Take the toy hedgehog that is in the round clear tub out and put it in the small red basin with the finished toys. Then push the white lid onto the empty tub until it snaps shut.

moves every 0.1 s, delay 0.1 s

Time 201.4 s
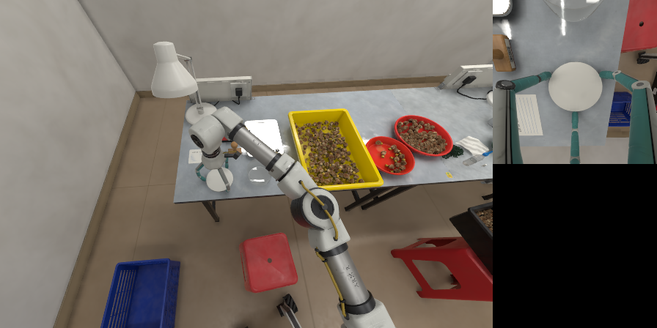C561 R471670329500600499456499410112t500440699i555532700m446532700e544615280

Rt500506500i492495500m508495500
R500497498i493495500
R500494498
R500488498
R500482498
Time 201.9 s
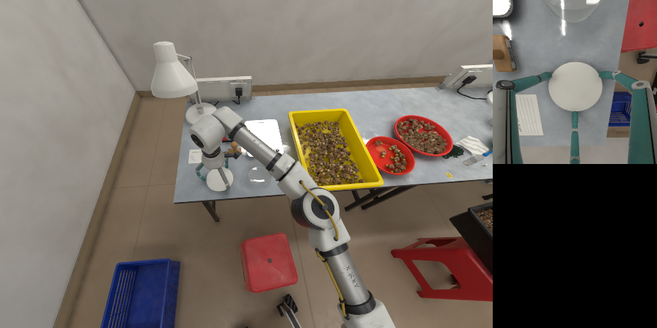C561 R471670329500600499456499410111t500440699i554531699m446531699e544615279

R500475498
R500470498
R501465498
R503459498
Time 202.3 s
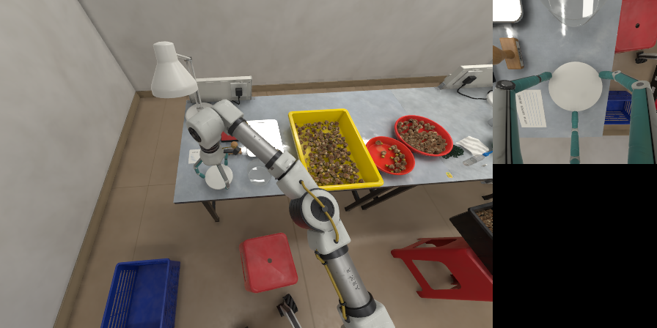C561 R471662329500600499456499410111t500440699i554531699m446531699e542612278

R512461499
R524466500
R534477500
R539486501
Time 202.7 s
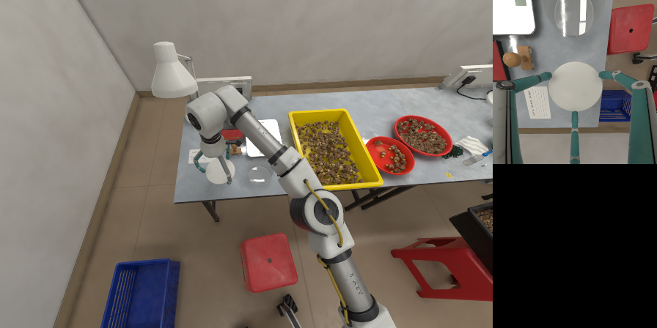C561 R475651330500600500456500410111t500440699i554531699m446531699e541606276

R536493501
R530496500
R521497499
hold
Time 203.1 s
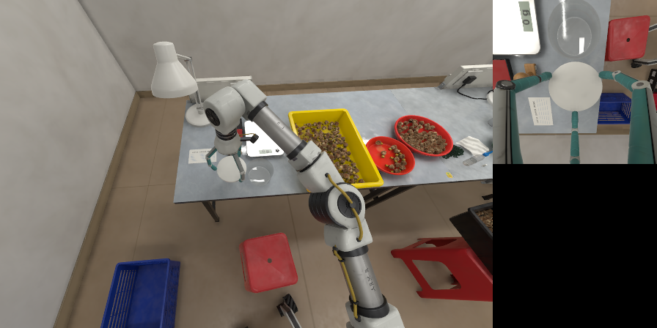C561 R486648330500600500456500410111t500440699i554531699m446531699e554605279

hold
hold
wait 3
R501499498m508497500
hold
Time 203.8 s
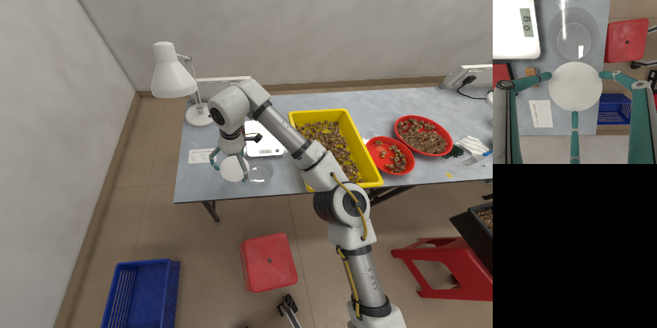C561 R488648330500600500456500410111t500440699i554531699m446531699e556605280

hold
hold
R501499499
R508499499
R517499500i492496500m506495500
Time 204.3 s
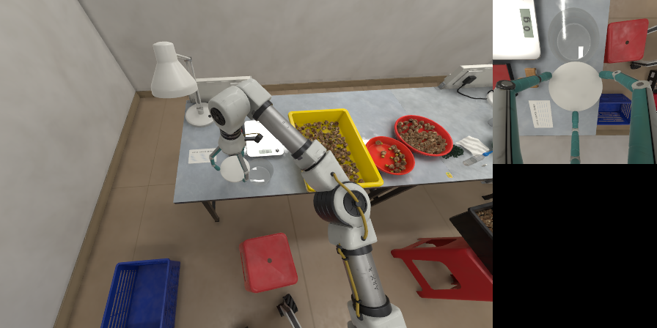C561 R488648330500600500456500410111t500440699i555531699m447532699e557605280

R528499501
R534498502
R537499503
R536499503m508497500
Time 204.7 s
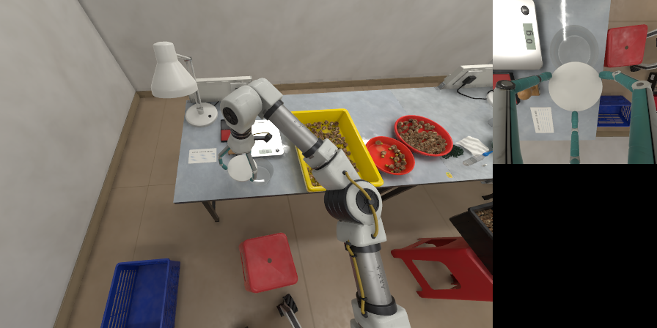C561 R497648331500600500456500410111t500440699i554531699m446531699e564605281

R534499502
R531500502
R527503501
R523507501
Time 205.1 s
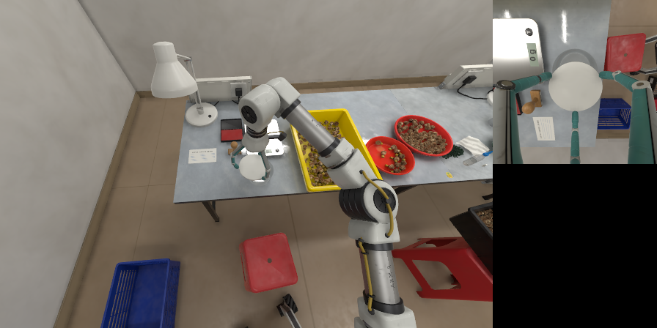C561 R507649333500600500456500410111t500440699i554531699m447532699e575606282

R516511500
R511514500
R506514499
R503512499
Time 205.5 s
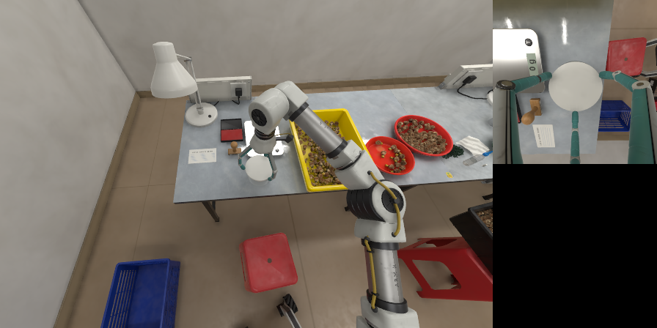C561 R513652333500600500456500410111t500440699i554531699m447532699e581608283

R501509499
R500506499
R500504498
hold
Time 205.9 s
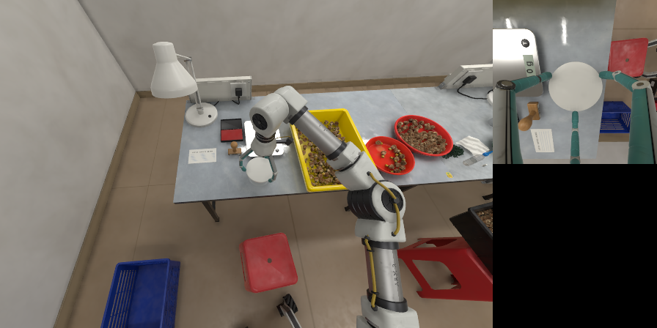C561 R513656333500600500456500410111t500440699i554531699m447532699e582610283

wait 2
Rt500504500i494497500m505497500
Rt500501500i498499500m502499500
Rt500499500i501500500m499500500
Rt500499500i501501500m499501500
R499499499t500498500i502501500m499501500
Rt500498500i502501500m498501500
Rt500494500i504502500m496503500
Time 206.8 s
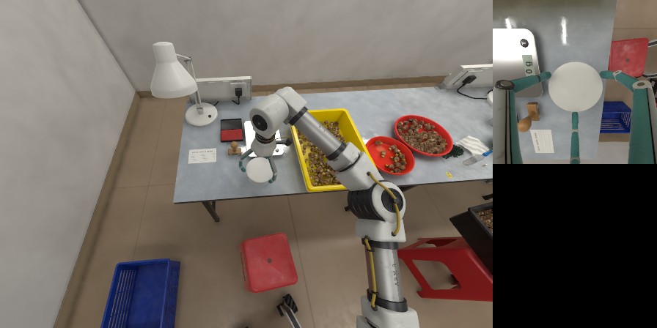C561 R513656333500600500456499410115t500438699i556532699m445533699e583611283

Ri503502500m497502500
Ri501501500m499500500
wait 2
R500495498
R500492498
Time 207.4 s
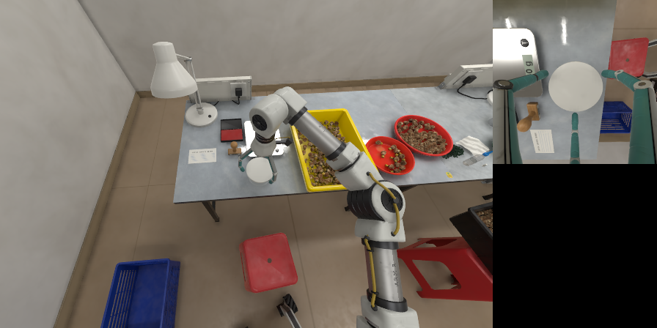C561 R513656333500600500456499410123t500432699i559534699m442534699e582611283

R500489498
R500489499
R499491499
hold
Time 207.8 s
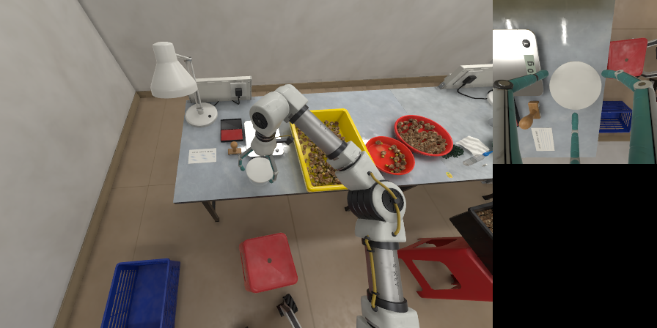C561 R513654333500600500456499410123t500432699i559534699m442534699e582610283

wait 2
R500499498
hold
Rt500504500i497498500m503498500
Rt500509500i492495500m508495500
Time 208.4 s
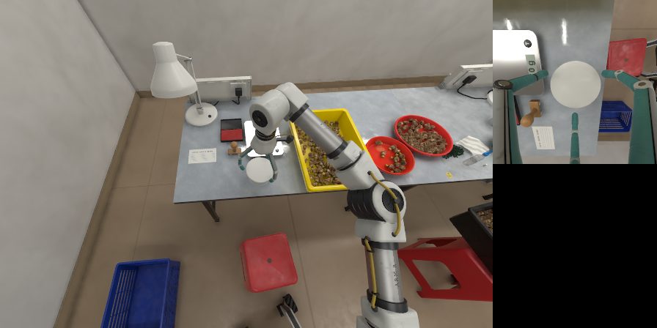C561 R513653333500600500456500410123t500433699i559534699m442534699e581609283

Rt500513500i489493500m511493500
Rt500513500i489493500m511493500
Rt500511500i490494500m510494500
Rt500511499i486492499m514492499
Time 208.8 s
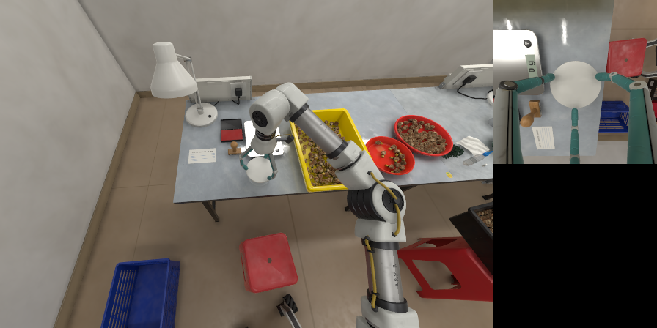C561 R513653333500600500456499410092t500449699i546526699m455526699e582609283

Rt500502500i499500500m501499500
Rt500499501i501501501m499501501
Rt500498501
hold
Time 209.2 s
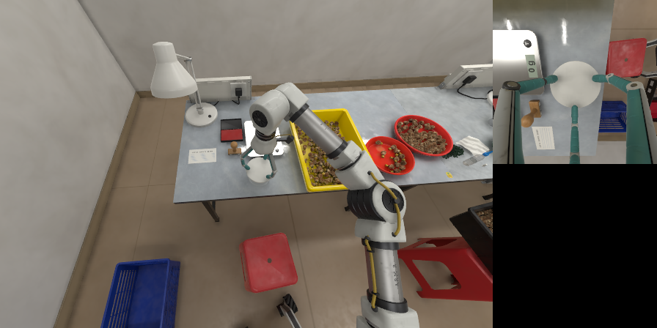C561 R513653333500600500456499410082t500453700i541524700m459524700e582609283

hold
R500500497
R500502496
R500504496
R500505497
R500505498
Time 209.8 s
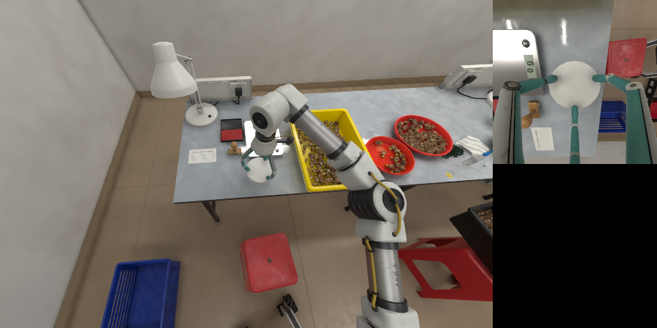C561 R513654332500600500456500410082t500453700i541524700m459523700e582610283

R500506499
R500508499
R500510499i499500500
R500512499t500501500
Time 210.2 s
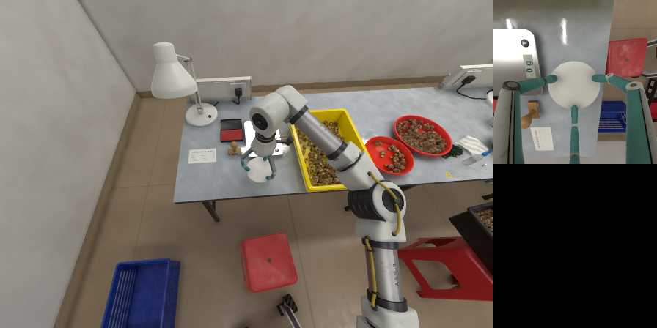C561 R513655333499600500456500410082t500452699i541523699m459523699e582610284

R500499500
Rt500502500m501502500
hold
hold
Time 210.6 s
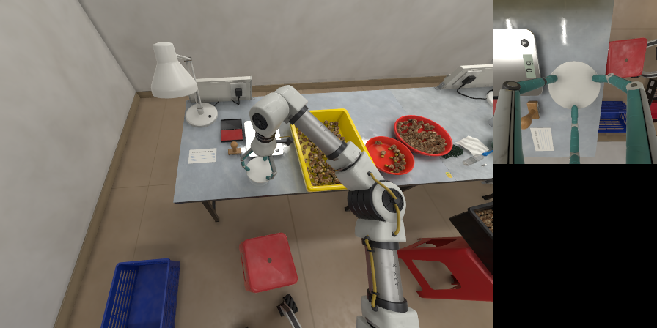C561 R513654333500600500456499410082t500453699i541524699m459523699e582610283

R500499498
hold
R500497498t500496500i503502500m497503500
R500491498t500489500i509506500m491506500e495493499
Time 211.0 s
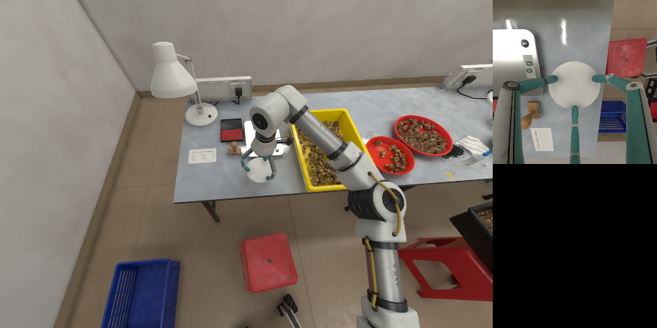C561 R513654332500600500456499410081t500453699i541524699m459524699e582610283

R500482498t500484500i516509500m486508500e496486495
R500471496t500484500i515508500m485507500
R500464493t500485500i514507500m486507500
R501461488t500485500i513507500m486507500
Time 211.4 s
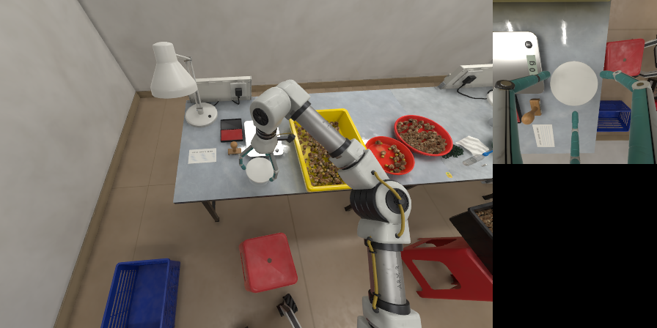C561 R513649332500600500456500410120t500434700i558533700m443533699e582606282

R502461483t500484500i514508500m486508500
R504463477t500484500i514508500m486508500
R504466473t500484500i514508500m486508500
R505471472t500489500m490506500
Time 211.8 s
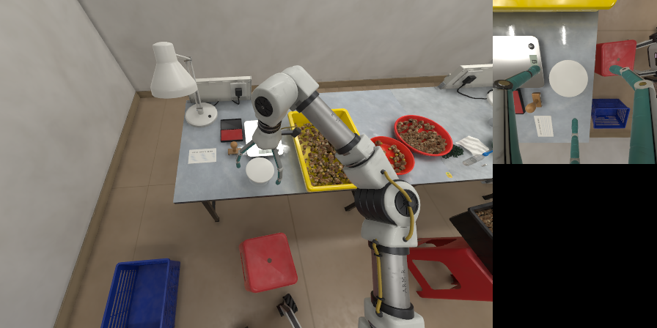C561 R514637327500600500456500410164t500412700i577544700m424544700e581600280

R504476473
R503482477i501501500e507492495
R502487483e505491495
R501492489e503495497
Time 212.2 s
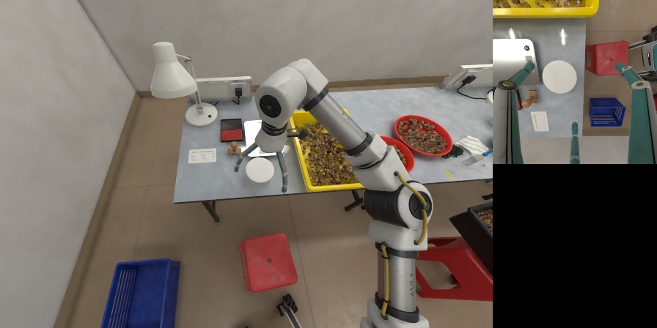C561 R515630320500600500456500410175t500403700i584548700m416549699e584597278

R501495494
hold
hold
hold
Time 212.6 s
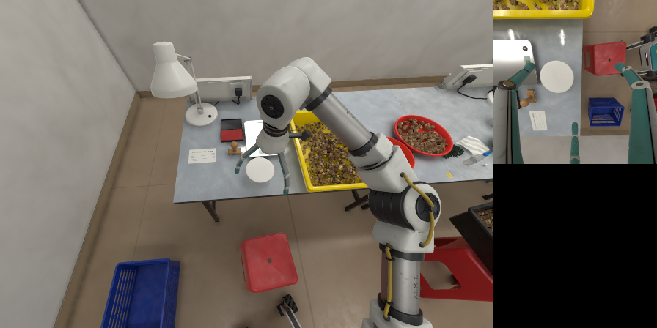C561 R516629318500600500456500410175t500403700i584548700m416549700e585595277

hold
hold
hold
hold
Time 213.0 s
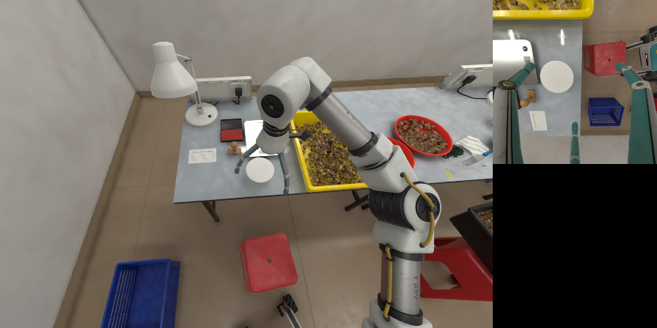C561 R516629318500600500456499410175t500403700i584548700m416549700e585595277

hold
hold
hold
hold
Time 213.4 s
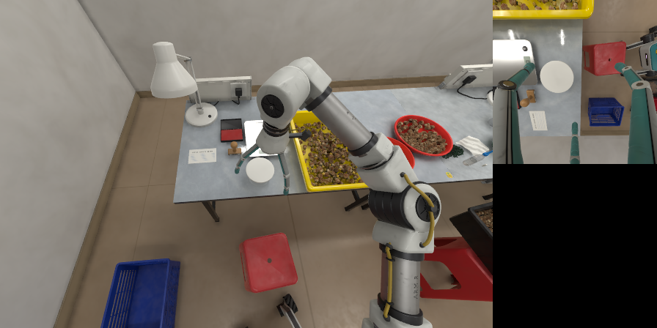C561 R516629318500600500456499410175t500403700i584548700m416549700e585595277

done
